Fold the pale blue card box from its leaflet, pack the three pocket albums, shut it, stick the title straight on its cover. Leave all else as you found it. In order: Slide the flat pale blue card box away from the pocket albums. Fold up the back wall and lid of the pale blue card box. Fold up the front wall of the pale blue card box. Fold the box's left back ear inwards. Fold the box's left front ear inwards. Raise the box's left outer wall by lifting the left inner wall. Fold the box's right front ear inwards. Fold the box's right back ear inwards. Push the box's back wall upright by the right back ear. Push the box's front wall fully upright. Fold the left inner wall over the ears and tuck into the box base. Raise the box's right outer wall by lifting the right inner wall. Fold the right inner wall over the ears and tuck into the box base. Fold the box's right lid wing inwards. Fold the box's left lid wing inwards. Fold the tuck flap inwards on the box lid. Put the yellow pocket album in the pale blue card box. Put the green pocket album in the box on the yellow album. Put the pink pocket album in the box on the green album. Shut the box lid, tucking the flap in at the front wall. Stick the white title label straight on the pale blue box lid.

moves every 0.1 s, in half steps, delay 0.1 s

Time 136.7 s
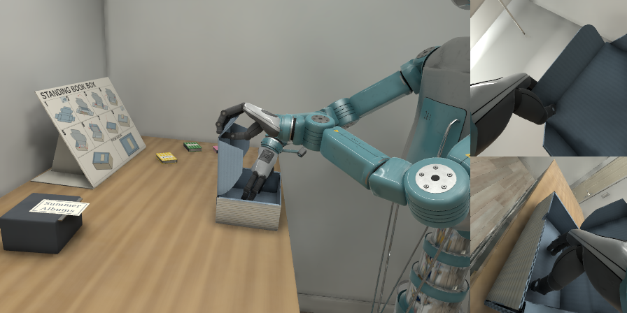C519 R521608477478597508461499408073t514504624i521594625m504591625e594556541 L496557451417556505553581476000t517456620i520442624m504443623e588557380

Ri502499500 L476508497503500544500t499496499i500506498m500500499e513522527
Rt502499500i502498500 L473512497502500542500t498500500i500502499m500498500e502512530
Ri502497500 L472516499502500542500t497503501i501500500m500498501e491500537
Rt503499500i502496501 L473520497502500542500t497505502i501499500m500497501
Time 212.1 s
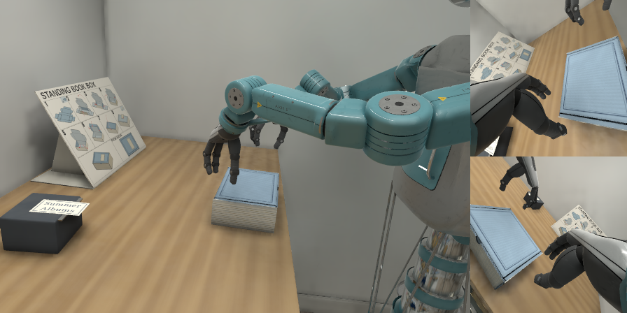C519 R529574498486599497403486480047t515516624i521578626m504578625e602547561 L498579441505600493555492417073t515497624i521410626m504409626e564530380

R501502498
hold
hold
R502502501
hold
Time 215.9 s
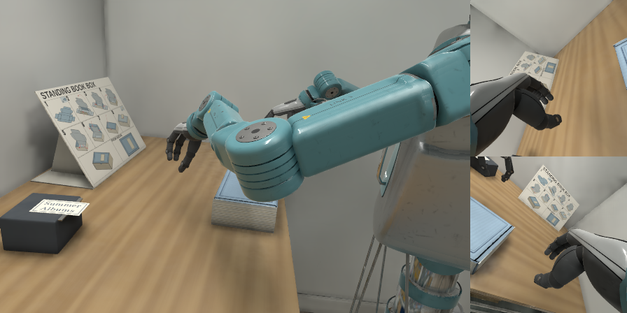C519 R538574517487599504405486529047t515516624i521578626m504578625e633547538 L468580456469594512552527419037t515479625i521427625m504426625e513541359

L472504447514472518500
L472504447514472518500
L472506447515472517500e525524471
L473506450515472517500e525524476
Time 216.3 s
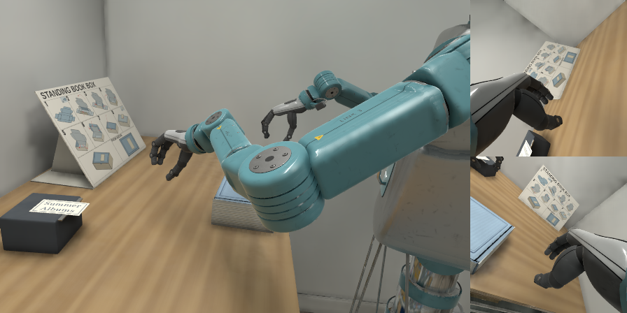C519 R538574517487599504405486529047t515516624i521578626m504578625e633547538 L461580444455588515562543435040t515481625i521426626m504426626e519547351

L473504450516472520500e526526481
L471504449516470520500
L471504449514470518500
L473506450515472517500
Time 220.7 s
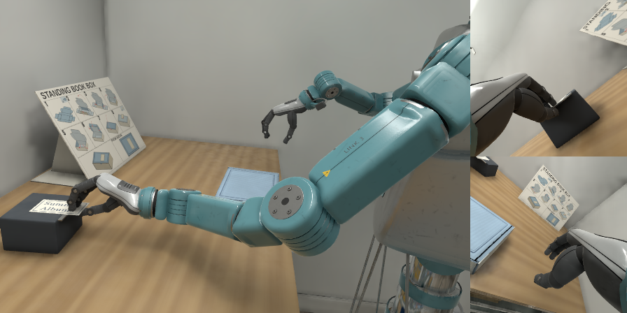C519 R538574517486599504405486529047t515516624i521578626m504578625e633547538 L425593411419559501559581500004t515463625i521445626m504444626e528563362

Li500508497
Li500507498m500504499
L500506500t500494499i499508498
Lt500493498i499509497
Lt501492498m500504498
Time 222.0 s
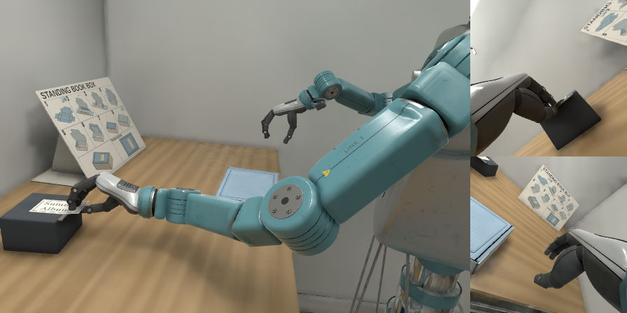C519 R538574517486599504405486529047t515516624i521578626m504578625e632547538 L425592411419558501558581500000t516460623i522447626m504445625e528563362

L491478499499500483500
L488468500500500481500e483478482
L490462501499500483500
L491454499500500486500
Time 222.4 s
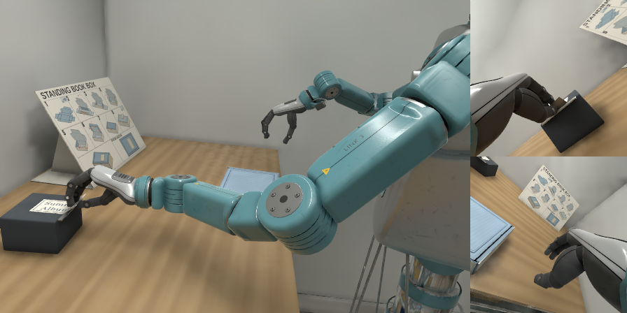C519 R538574517487599504405486529047t515516624i521578626m504578625e632547538 L423589411425566501566575500000t516459623i521448625m504447624e526560360

L490450501501500491500
L490450501502500494500
L491454499500500496500
L494472498
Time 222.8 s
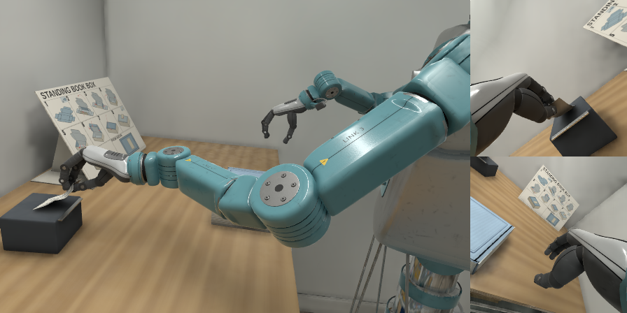C519 R538574517487599504405486529047t515516624i521578626m504578625e633547538 L421578411430572501572570500000t516459623i521449625m504447624e522555357

hold
hold
hold
B500497504
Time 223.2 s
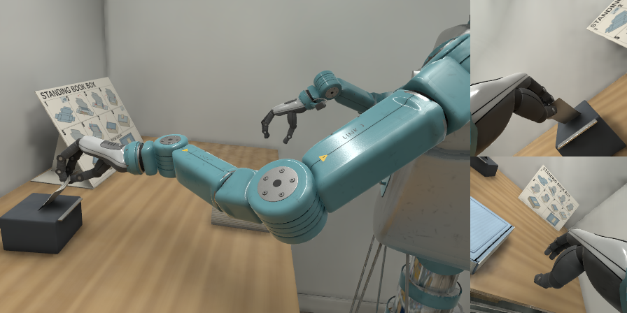C519 R538574517487599504405486529047t515516624i521578626m504578625e633547538 L421575411431572501572569500000t516459623i521449625m504447624e522554357

B500489514
B500477529
L502498504 B500466543
B501456555
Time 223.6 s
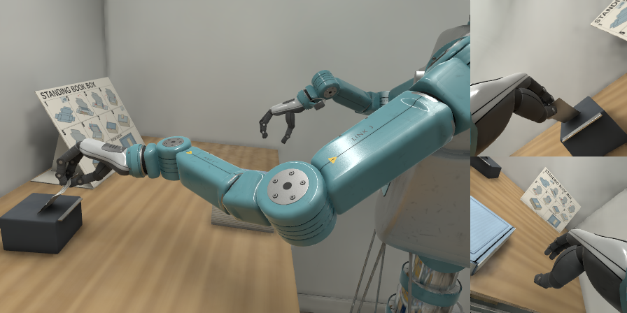C519 R536574517487599504404486525047t515516624i521578626m504578625e630547542 L423576406431572498572569503000t516459623i521449625m504447624e527555357

B502450564
B502446570
B502445571
B502446569
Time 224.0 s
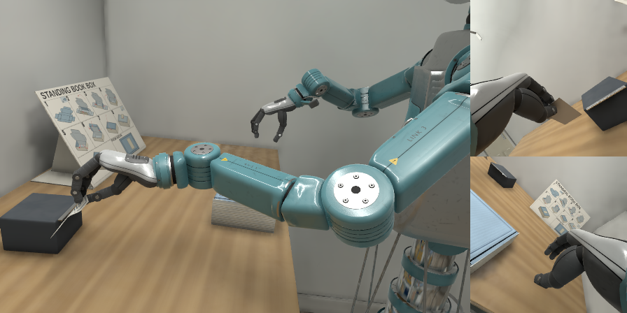C519 R529574518486599501401486507047t515516624i521578626m504578625e616547560 L439576388432572485570569517000t516459623i521449625m504447624e550554358

B502450564
B502457556
B501466544
B500477530
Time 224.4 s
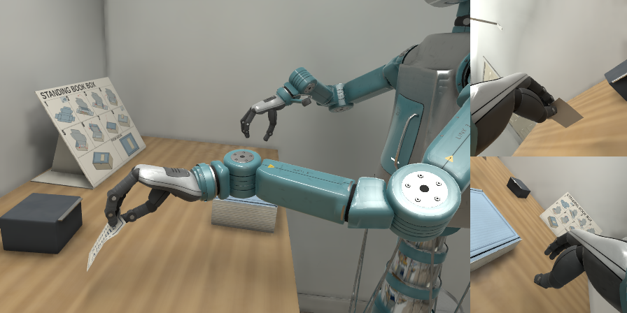C519 R521574517486599498402486487047t515516624i521578626m504578625e598547575 L459575372436572472565570530000t516459623i521449625m504447624e573555364

B500489516
hold
hold
hold
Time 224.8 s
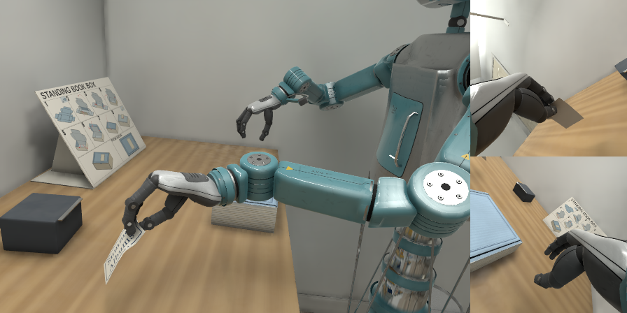C519 R519574516486599497403486481047t515516624i521578626m504578625e592547579 L465575368438572468563570534000t516459623i521449625m504447624e580555367

hold
hold
Lt501493498i499510496m500502500
hold
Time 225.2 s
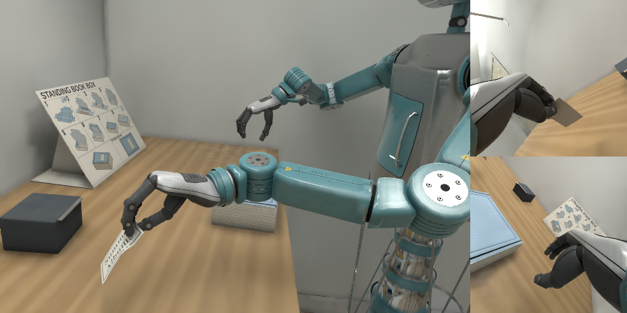C519 R519574516486599497403486481047t515516624i521578626m504578625e593547579 L465575367438572468564569534000t516459623i521449625m504447624e580555367

hold
hold
hold
R493500477499494494500 L514498523499504502500
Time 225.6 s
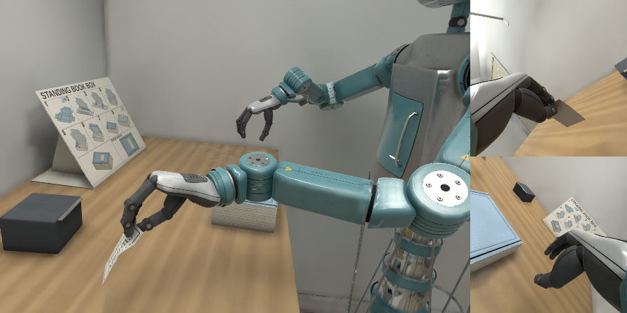C519 R519574516486599497403486481047t515516624i521578626m504578625e593547579 L465575367438572468564569534000t515459623i522450625m504447625e580555367

R485498453499486487500 L527494548500508504500
R479496432497480482500 L538494567500512504500t501492497i498508497m501504498
R476496421497476479500 L544492577500514504500
R475496416495476478500 L547492584498516506500e525514494
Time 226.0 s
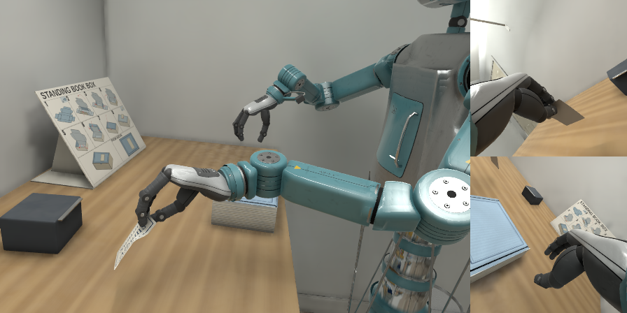C519 R516574507495600495404494473047t515516624i521578626m504578625e585546572 L470574376435570471564571530000t515459623i522450625m504447625e583557366

R474496417495476478500 L547492586498516506500e520514498
R479496428496480481500 L547492584498514506500e518516502
R484496443498484485500 L547492584500514504500
R491498469498490492500 L547492584500516504500
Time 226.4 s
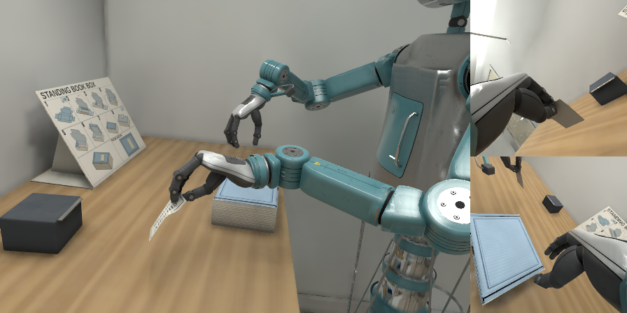C519 R512573490512599493410508457047t515516624i521578626m504578625e573544558 L480572394429567478563574522000t515460623i520450625m504447625e588560365

L547490586498516506500t502493498i500507497m500502499
R500500500 L548490585498516506500t502495498i500506497
L547492584498516506500t502495499e507516519
L545492583498514506500t501495499i499506498e503516521
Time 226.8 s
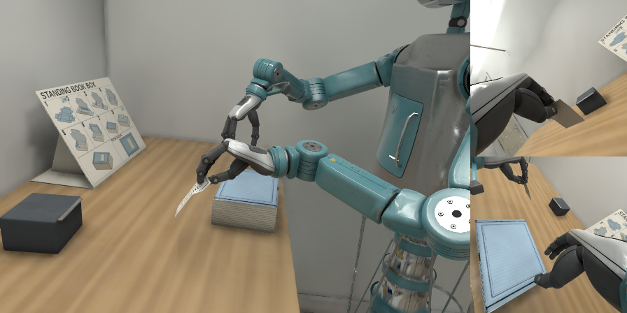C519 R511573486516598492412511453047t515516624i521578626m504578625e571542554 L490570413424564486562577515000t515460623i521450625m504447625e591565369

L547492584498514506500e505518527
L547492586498516506500e505520529
L545490585498516506500e504520531
L545490583498516506500e505520534
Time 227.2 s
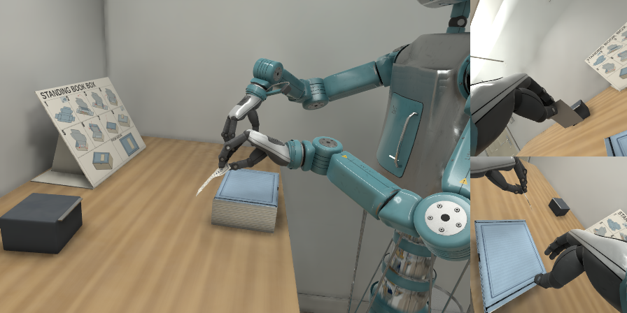C519 R511573486516598492412510453047t515516624i521578626m504578625e571542554 L500568431420560493560580507000t515460624i521450625m504447625e592569374

L545492583500516504500e504518535
L547492584500516504500e503518537
L547492584498514506500e503518540
L547492584500514507500e504516543
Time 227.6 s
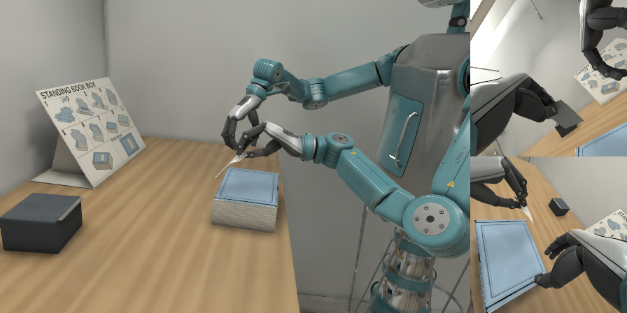C519 R511573486516598492412510453047t515516624i521578626m504578625e571542554 L510566449418557502557582500000t515460624i521450625m504447625e593573381

L544496580498516506500e502514542
L536514563500512504500e507514530
L523534543501508503500
L511548521
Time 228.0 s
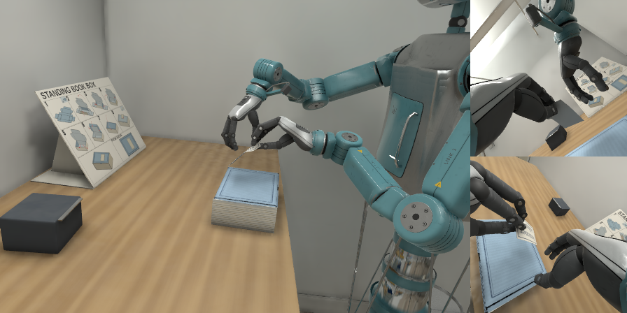C519 R511573486516598492412510453047t515516624i521578626m504578625e571542554 L519566465416553510553585494000t515460624i521450625m504447625e594576390

L503552507500502500500
L502534501
L501512498
hold
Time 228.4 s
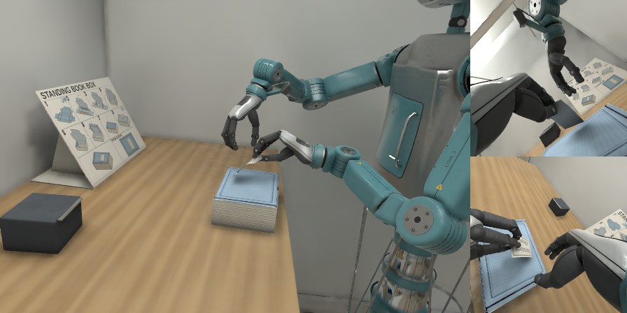C519 R511573486516598492412510453047t515516624i521578626m504578625e571542554 L521575468416553512552585493000t515460624i521450625m504447625e597578391

L498500499
hold
hold
R499500502
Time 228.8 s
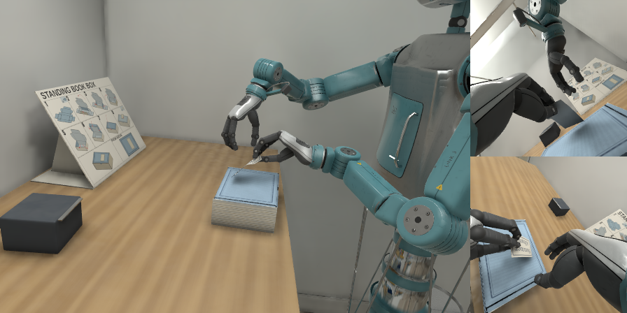C519 R511573486516598492412510453047t515516624i521578626m504578625e571542554 L521575468416553512553585493000t515460624i521450625m504447625e597578391

R497500501 L498500499
hold
hold
hold
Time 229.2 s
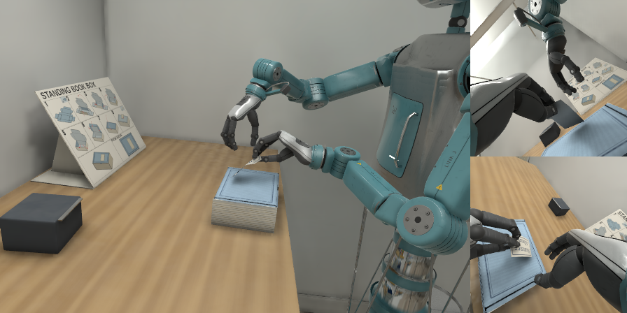C519 R510573486516598492412510453047t515516624i521578626m504578625e571542553 L520575468416553512553585493000t515460624i521450625m504447625e597577391

L497504501513492499500
L493510500523484498500
L497518501518486497500
L503524499510492499500
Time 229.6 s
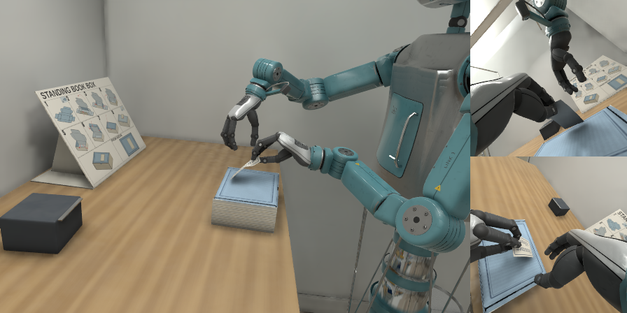C519 R510573486516598492412510453047t515516624i521578626m504578625e571542553 L519577468416553511554584505000t515460624i521450625m504447625e598579394

L508524498
L510524499
L513524499
R501502498502498501500 L514524500
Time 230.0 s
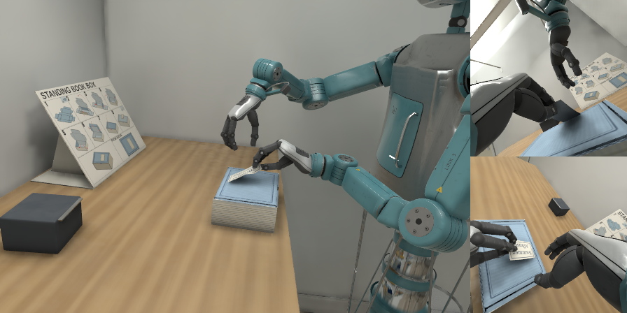C519 R510573486516598492412510453047t515516624i521578626m504578625e571542553 L521582468416553511554584509000t515460624i521450625m504447625e601580396

R506510480508492498500 L515524498e506500494
R509522459517484496500 L514524497
R514530445522480495500 L512524496
R515536443524478496500 L513524499
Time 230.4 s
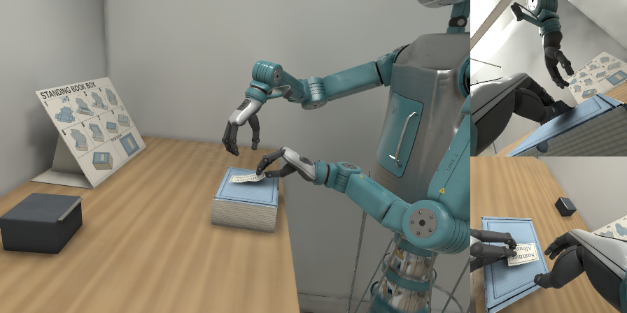C519 R512576481518598502416516447047t515516624i521578626m504578625e569541549 L524587467416552511553584508000t515460624i521450625m504447625e603580395

R509544459518484497500
R506552475511490497500
R504546490 L500500500
R501536498
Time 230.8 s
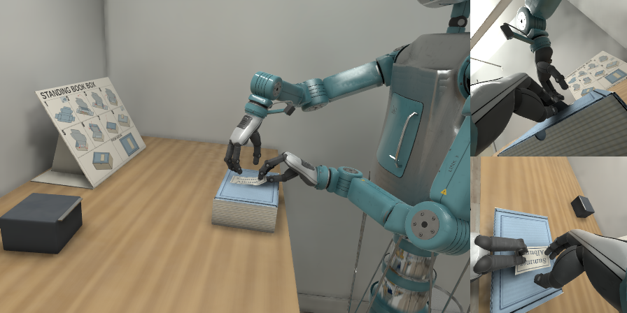C519 R514585474519597515423525441047t515516624i521578626m504578625e566542538 L525589467416553511553584508000t515460624i521450625m504447625e604581395

R500528500
R500522500
R502518501
hold
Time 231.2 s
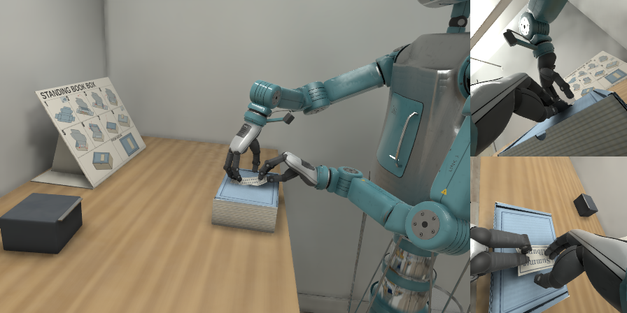C519 R514590473519597514423524441045t515516624i521576625m504577625e567544538 L526589467416553511554584508000t515460624i521450625m504447625e604581395

hold
Ri500504500 Lt501495498i500504498m500501499
Lt500498500i500501500m500501500
Ri500505501m499503501 Lt500501500i500499500m500499500
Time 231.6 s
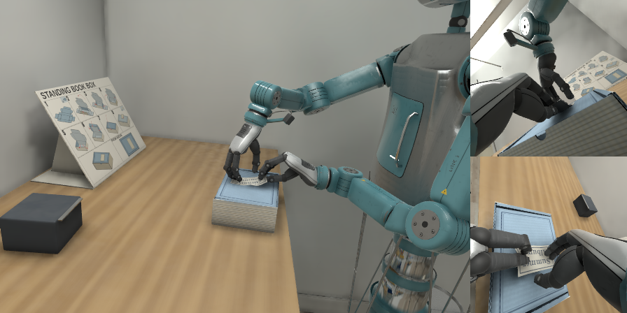C519 R514590473518597514423523441045t515516624i521575625m504576625e567544538 L526589467416553511554584508000t515460624i521450625m504447625e604581395

Ri500505501 Lt500502500i500499500m500499500
Ri500506501 Lt500503500i500498500m500498500
Rm500503501 Lt500502500i500493501m500497500
Lt500505500i500488501m500493500
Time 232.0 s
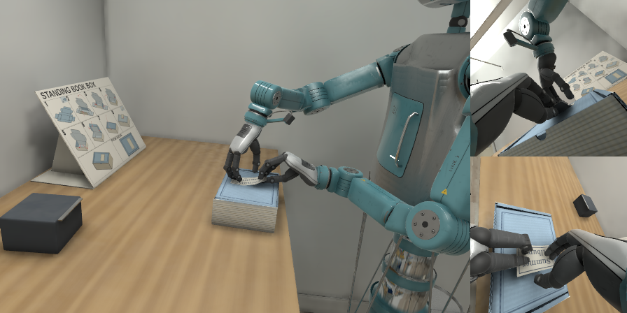C519 R514590473518597514423523441045t515516624i521575625m504577625e568544538 L526589467416553511553584508000t515463624i521451625m504446625e604581395

Ri501507501m500504501 Lt501510500i500485501m500491500
Lt501511500i500487500m500493500
Ri501508501 Lt501509500i501494499
Lt501506500
